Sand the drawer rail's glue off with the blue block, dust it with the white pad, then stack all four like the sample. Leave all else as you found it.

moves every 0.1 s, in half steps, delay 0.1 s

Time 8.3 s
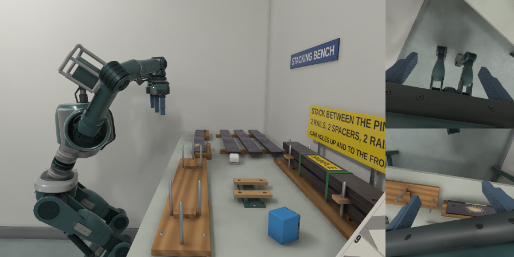C509 R460532538501600500466500594110e432494471 L441533621501600500533500406110e381492664

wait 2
L500502500
R500502500e502492496 Le500492504
Re504486496 Le500486506
Re506484494 Le501482508
Re506482494 Le503480508
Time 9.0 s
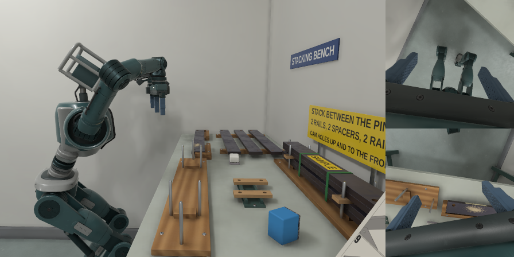C509 R461532538501600500466500594110e432493471 L441534621501600500533500406110e381490665

Re506478494 Le503476508
Re506476494 Le503474510
Re506474494 Le503474510
Re508472493 L500502500e505472510
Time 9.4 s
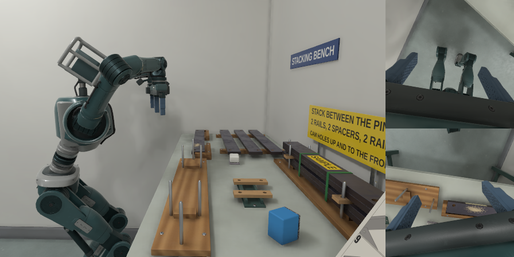C509 R461532538501600500466500594110e433488469 L441534621501600500533500406110e382485666

Re508472493 Le505470510
R498502498e508470493 Le505470508
Re508472493 L498500500e505470508
Re508472495 Le507470508
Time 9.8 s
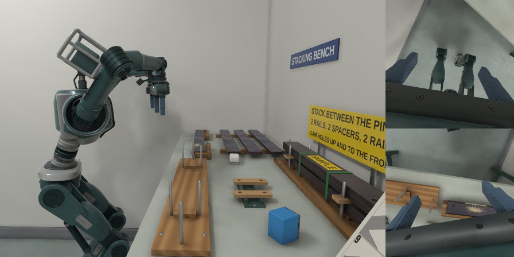C509 R460533538501600500466500594110e435482468 L442534621501600500533500406110e383479668

R500498500e508470497 Le507470508
Re508470497 Le508470505
Re508470497 Le508470505
Re508470497 Le508472505
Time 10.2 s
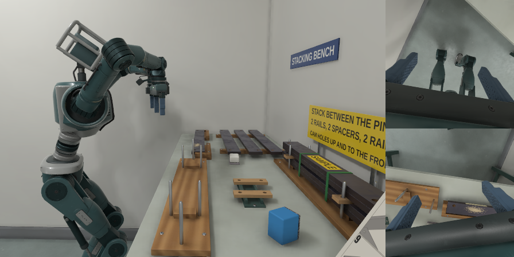C509 R460532538501600500466500594110e436476467 L441534621501600500533500406110e384473670

Re508476499 Le508476503
Re506480500 L500498500e506480504
R500498500e504484500 Le504484502
Re504488500 Le504488502
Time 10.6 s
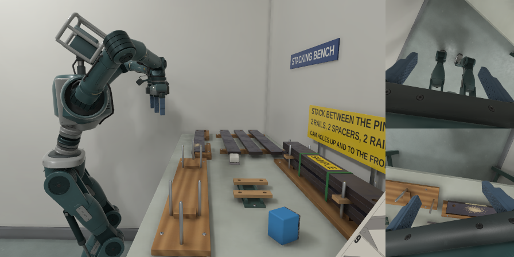C509 R461533538501600500466500594110e438470467 L441534621501600500533500406110e386468671

hold
hold
hold
hold
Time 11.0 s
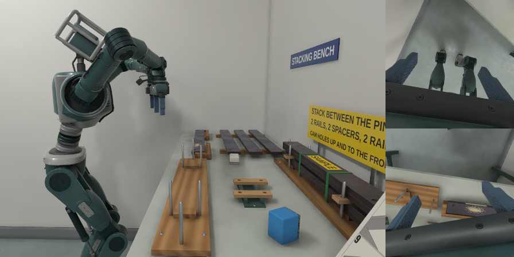C509 R460533538501600500466500594110e439469467 L441534621501600500534500406110e387466671

hold
B501498501
B502494504
B503489507
B504484510
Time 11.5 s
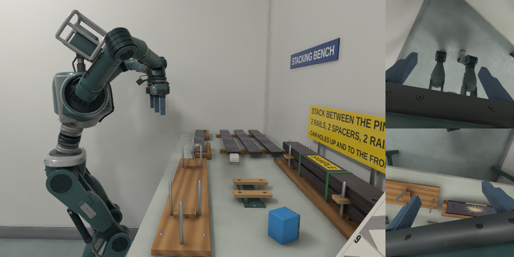C509 R461532538501600500466500594110e440469467 L442534621501600500534500406110e387466670

R500500498 B506480512
B508476515
B509472517
B510469520
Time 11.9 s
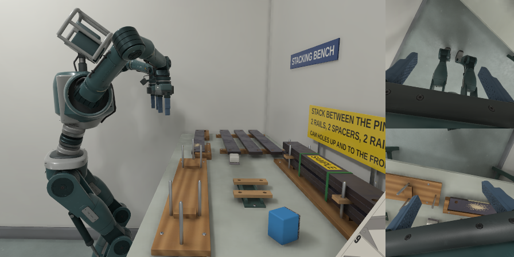C509 R467532535501600500463500593110e448469463 L445533617501600500537500407110e388466664

B511467521
B511464522
B512463523
B512463524
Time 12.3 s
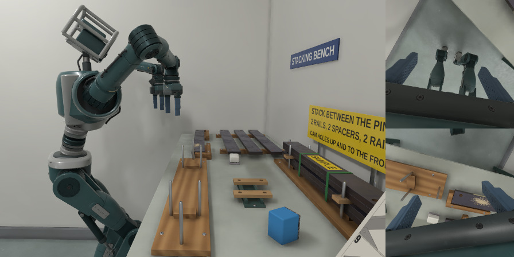C509 R477532530501600500457500590110e463469457 L450534610501600500543500410110e390466654

B512463524
B511463523
B511465522
B511467521
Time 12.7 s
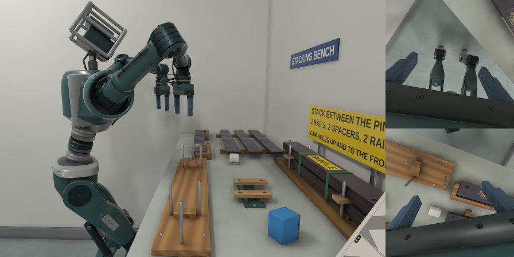C509 R490532525501600500451500587110e480469451 L457534603501600500549500413110e394466643

L500500500 B510469519
B508472517
B507476515
B506481513
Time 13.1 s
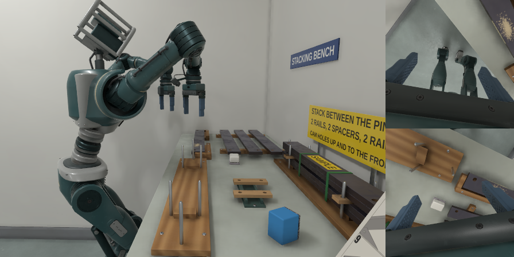C509 R500532522501600500446500584110e495469447 L463534598500600501554500416110e398466634

B505485510
B503490506
B502494503
hold
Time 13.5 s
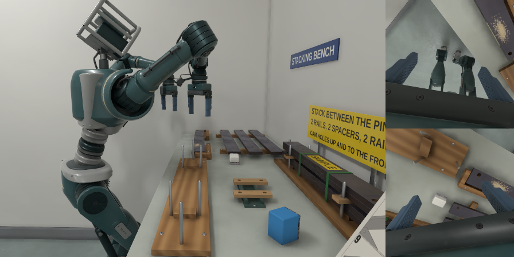C509 R506532520501600501443500582110e503469446 L466534595500600501557500418110e400466629

hold
hold
hold
hold
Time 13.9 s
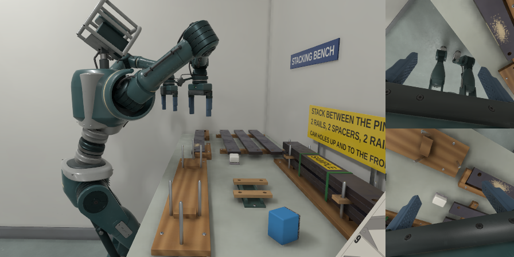C509 R506532520501600501443500582110e503469446 L466533595501600501557500418110e400466629

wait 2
R500502500502500504500
R500506500506498506500e509524489
R500510500509498509500e515538483
R500512498511500511500e516548477
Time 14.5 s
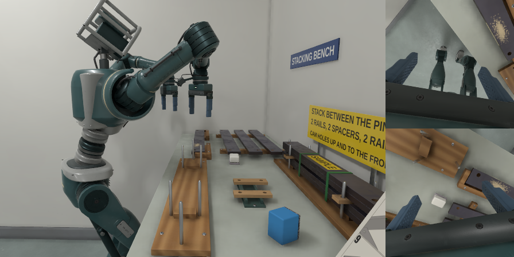C509 R506533520499600503443497582110e504471444 L466533595501600501557500418110e400466629

R502512496513500513500e514556471
R505514492515502515500e511566463
R513516485517504517500e505572458
R518518475517508517500e496578450
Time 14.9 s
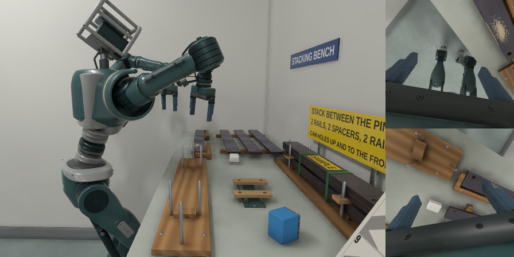C509 R506536519489599512444484581110e507483438 L466534595501600500557500418110e400466629

R523520464517512515500e484576443
R526524452515516513500e471574438
R529526440513520509500e459570435
R534528423509524507500e447560432
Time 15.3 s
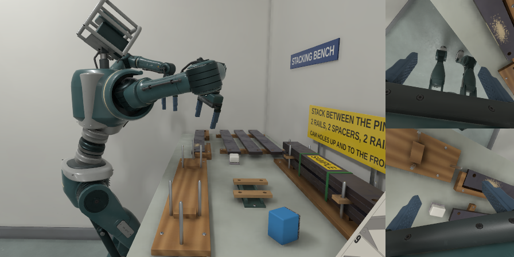C509 R511540511480595525453468583110e504499426 L466533595501600500557500418110e400466629

R533526409504526506500
R530526397500528502500
R525522386496530500500e413518439 Le500500500
R519516376490530497500e409496445 Le500500500
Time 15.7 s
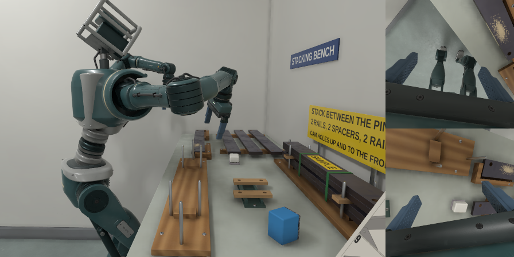C509 R518546492482593533471463588110e490510412 L466533595501600500557500418110e400466629

R512510371484530495500e408480453
R506500371479528494500e411468465
R499492380477524494500e424462476
R494484390476520496500e428458481
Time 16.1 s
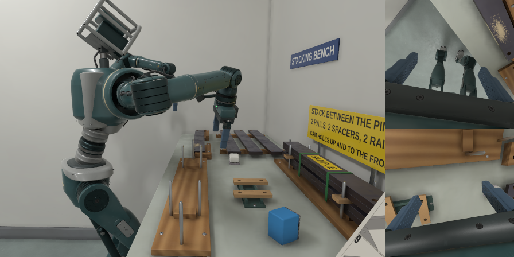C509 R521548465492596526491473596110e471507401 L466533595501600501557500418110e400466629

R490478402477516494500e437452491
R489476415478514496500e445456494
R489474433480512496500e458460499
R492476446484508497500e468464502
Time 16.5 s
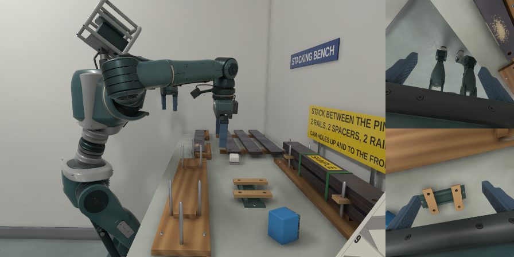C509 R519543443498599510503490599110e457497399 L466533595501600501557500418110e400466629

R493482462488504497500e476472504
R496488476492504499500e486482503
R497494490
R500498498498500500500
